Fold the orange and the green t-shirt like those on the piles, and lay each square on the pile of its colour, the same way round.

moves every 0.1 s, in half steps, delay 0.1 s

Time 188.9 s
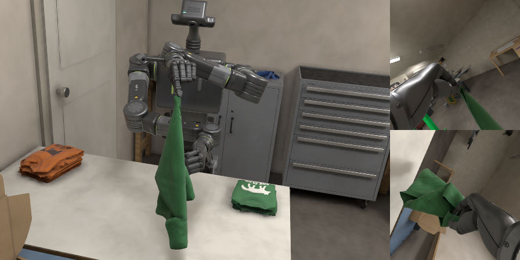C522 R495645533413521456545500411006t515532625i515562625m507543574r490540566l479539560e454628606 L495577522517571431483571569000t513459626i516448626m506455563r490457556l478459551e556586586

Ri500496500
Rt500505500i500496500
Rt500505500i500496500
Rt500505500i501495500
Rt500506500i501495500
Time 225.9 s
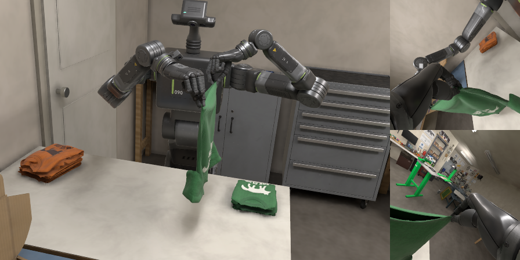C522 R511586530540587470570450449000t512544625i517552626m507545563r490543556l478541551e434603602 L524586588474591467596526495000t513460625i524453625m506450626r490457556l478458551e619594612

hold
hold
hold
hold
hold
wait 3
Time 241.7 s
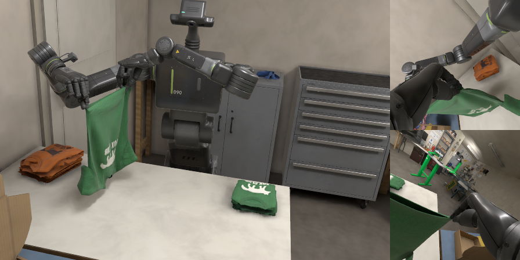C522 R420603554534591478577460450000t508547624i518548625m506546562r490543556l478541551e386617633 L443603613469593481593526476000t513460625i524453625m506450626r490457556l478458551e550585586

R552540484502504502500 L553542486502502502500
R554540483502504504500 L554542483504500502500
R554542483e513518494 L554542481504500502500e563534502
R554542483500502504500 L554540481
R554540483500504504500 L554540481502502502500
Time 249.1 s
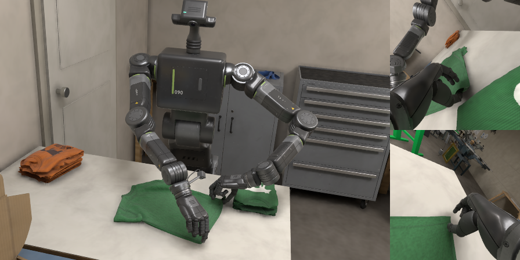C522 R517698521510598486559483421018t515524625i515570626m506543574r490540566l479539559e457635610 L538698580465594503590535475028t515475624i524432625m506432625r490460566l479461559e620633626

R504488503 L506488499
R508482503e499486492 L510480499500500496500
R508480503e499482490 L512476499500500496500
R508478501e501482492 L512478499500500496500
R508478503e501486494 L512478499500500496500
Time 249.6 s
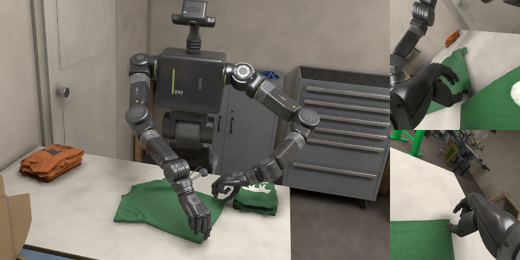C522 R519695521510598486559483421018t515524625i515570626m506543574r490540566l479539559e457633609 L541694580467594503591533475028t515475624i524432625m506432625r490460566l479461559e622631626

R506482503e501488494 L510482501500500496500
Re502494496 L506488501
hold
hold
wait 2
R499480506500502498500 L496484502502498496500
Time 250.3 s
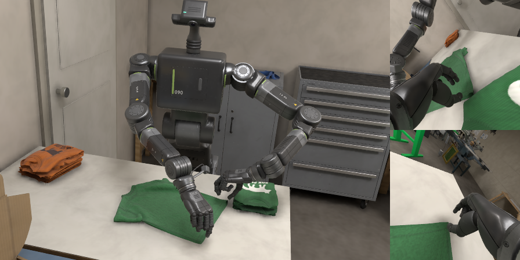C522 R520693521510598486559483421018t515524625i515570626m506543574r490540566l479539559e456631608 L543692579469595503592531475028t515475624i524432625m506432625r490460566l479461559e623628626

R495462509e464478488 L496468502501496494500
R490442513498504498500e446468484 L497450504503494490500
R482432516498506498500e440476491 L497442508505492487500
R466430520498512496500e431486498 L495444513502488486500
R448438522500520498500 L496456517503484488500
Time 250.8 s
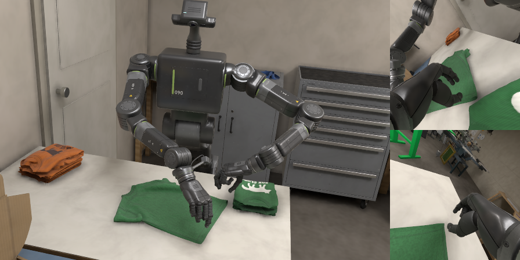C522 R519682523511598484556481420018t515524625i515570626m506543574r490540566l479539559e446626606 L543683580475597504595525480028t515475624i524432625m506432625r490460566l479461559e625623626

R430450525502522500500 L492466521501482490500
R423460526504522500500 L489476524501484492500
R416472522504520500500 L485482524499486494500
R414476521502520500500 L485486522500488496500
R412482521502518502500e432490522 L483488522500488498500
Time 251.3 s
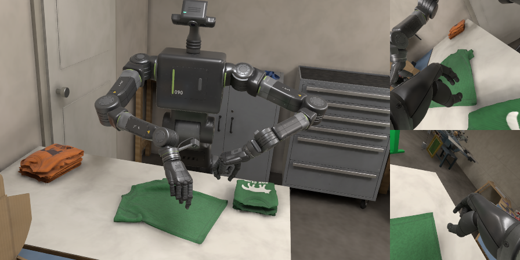C522 R501670528509598483541481411018t515524625i515570626m506543574r490540566l479539559e426624608 L541675585484599502598516494028t515475624i524432625m506432625r490460566l479461559e629617629

R414484521502516502500 L483490522500488498500
R412484519502514502500 L481492523500490496500
R410488519504514500500 L479492523500490496500
R411490517504512500500 L479492523500492498500
R411492517502512502500e444488533 L479494523500492498500
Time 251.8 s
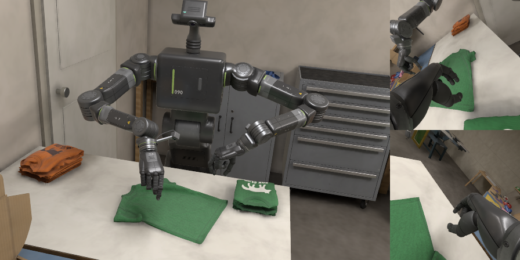C522 R478667533506599484527483405018t515524625i515570626m506543574r490540566l479539559e408623616 L537673590487599500599513504028t515475624i524432625m506432625r490460566l479461559e630616630

R411492517502512502500e446486535 L481496523502492496500
R409492517502512500500e446488539 L478494521502492498500
R409492517502512500500e448490540 L478496521500492498500
R409494517500510502500e452488540 L479496523500492498500e497500492
R411496515500510502500 L479496523500494498500
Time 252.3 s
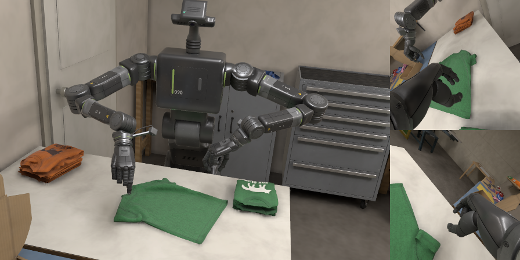C522 R455665537504599485516485403018t515524625i515570626m506543574r490540566l479539559e394620625 L531672595489599500599511511028t515475624i524432625m506432625r490460566l479461559e629616630

R409496515502510500500 L478496521500494498500
R411496515502510500500 L480498521500494496500
R413496515502510500500 L480498521500494498500
R419498514500508500500 L482498520500494498500
R429498511500508502500 L484498518500494498500
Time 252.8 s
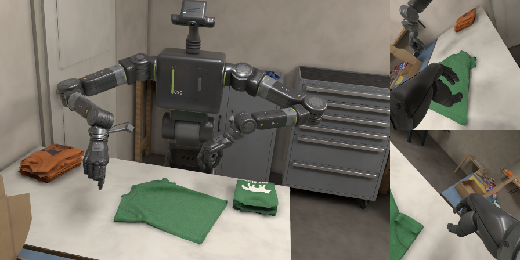C522 R434665540502599486508486401018t515524625i515570626m506543574r490540566l479539559e383617636 L527672600491600499598509516028t515475624i524432625m506432625r490460566l479461559e628618627

R447498508 L487498512
R463498507502504500500e488488516 L491498509500498500500
R482498504
hold
hold
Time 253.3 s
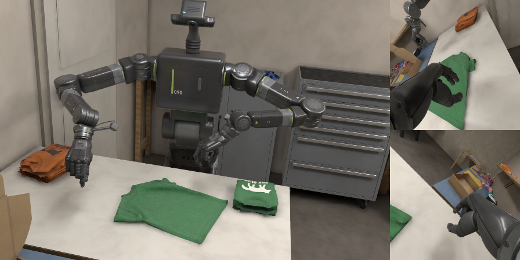C522 R419664543501599487503487401018t515524625i515570626m506543574r490540566l479539559e379615642 L523672603492600499598508520028t515475624i524432625m506432625r490460566l479461559e626620626

hold
hold
R502498500 L502498500
hold
hold
R500498500
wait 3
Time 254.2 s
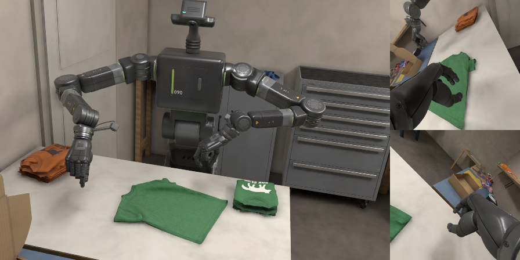C522 R419665542501599487503487401018t515524625i515570626m506543574r490540566l479539559e379615642 L524672603492600499598508520028t515475624i524432625m506432625r490460566l479461559e626619626

Rt500497501i500505501m500500504r500500501
Rt500486502i500516502m499502519r500498512l501499504
Rt500473501i502524501m498522542r498512541l501501526
Rt500469498i503528498m498555546r497546554l497524546
Rt500477496i505520497m499553531r496564541l492558540
Ri504512497m500537509r499555515l492560519
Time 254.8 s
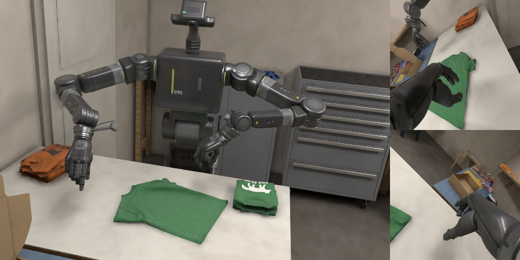C522 R419665542501599487503487401077t515495625i517599626m504577623r488563617l478547597e379615642 L524672603492600499598508520028t515475624i524432625m506432625r490460566l479461559e626619626

Rm500519500l496543498
Rm500510499r501511498l500516495
hold
Rr500502500l500503498
hold
hold
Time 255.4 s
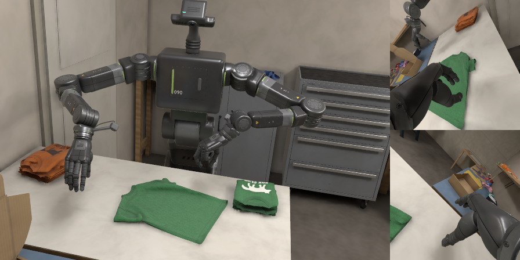C522 R419665542501599487503487401096t515488623i520603625m504606625r487607621l472602604e379615642 L524672603492600499598508520028t515475624i524432625m506432625r490460566l479461559e626619626

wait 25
R507498505t500508502i500497501m500497500r500497500l500497502 L494500503
R513500508498498500500t500513502i500492501m500491500r500492500l500492504 L488500503500504500500
R522502511498496500500t500516501i500489500m500488500r500488500l500490505 L479500507500506498500
R526502513498496500500t500512500m500488500r500488500l500490504 L473500507500508498500
R530504515498496500500t500509499i501496498m500488500r500488500l500490502 L469500508500508498500
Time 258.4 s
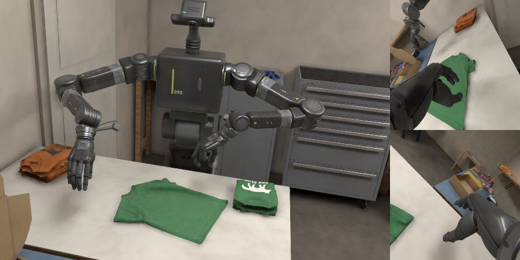C522 R422665544501599486505486401082t515500625i520596627m504598625r487599622l472595607e379616642 L521672604492600499598508518028t515475624i524432625m506432625r490460566l479461559e625621624

R534506516498494500500t500511500i501494499m500488500r500488500l500489501 L467502508500510498500
R534506518498494500500t500514500i500488500m500488500r500488500l500487500 L465502510500510498500
R532508518500494500500t500513500i500487500m500488500r500488500l500488500 L467504510500510498500
R532510518500494500500t500510500i500488500m500488500r500488500l500488500 L467504510498510498500
R532512516498494498500t500509500i500488500m500488500r500488500l500488500 L467506510498510498500
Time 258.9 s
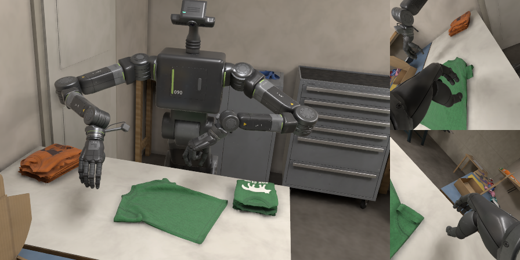C522 R430667547501599485509485402048t515518624i521582625m504580625r487580622l472577609e380618642 L512673606494600500599506509028t515475624i524432625m506432625r490460566l479461559e617626616

R532512516498494498500t500509500i500488500m500488500r500488500l500490500 L467508510500512498500
R532514516498494500500t500509500i500488500m500488500r500488500l501495500 L469510510500512498500
R532514514498494500500t500503500i500490500m500495500r500495500l501497500 L471510510500510498500
R532516514498494500500t500504500i500495500m500496500r500495500 L471510510500510498500
R530518515498492500500t500500499i500499500m500499500r500498500l500499500 L471512510500512498500
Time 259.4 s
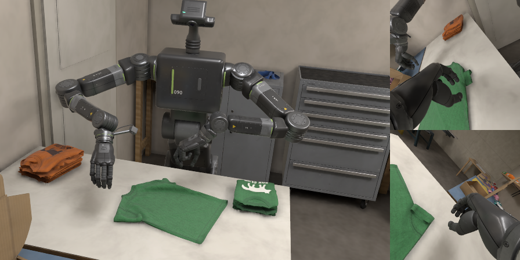C522 R438671551503599483514483402018t515530625i521564625m504562625r487563622l473564609e381621642 L504676608496600500600504500028t515475624i524432625m506432625r490460566l479461559e608631610

R528518515498492500500t501509498i500496499m500496499e504508498 L471512510500512496500
R528520515498494500500t500502500i500498500m500499500e504508498 L471514508500512496500e465506478
R528522515498494500500t500506499i500496499m500498499 L473514507500512498500e467504480
R528522513498492500500t501513496i500492498m500496499 L475516509500514498500
R528524513498492498500t500499500i500501500m500501500 L475518509500514498500
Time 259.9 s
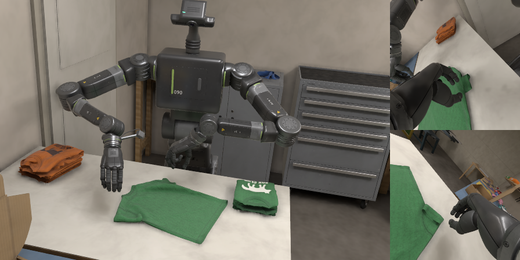C522 R445676555503598482520482404010t515535624i521560625m504560625r487561622l473563609e382624642 L496680610499600500599501489028t515475624i524432625m506432625r490460566l479461559e598633604

R526524511498494498500t500495502i500503501 L477518509500510498500
R522528511498494500500m500503501 L481520508500508500500
R519528510498494500500 L483524508500508500500
R519530510500494500500 L483528506500508500500
R517530508500494500500 L485528506500506502500
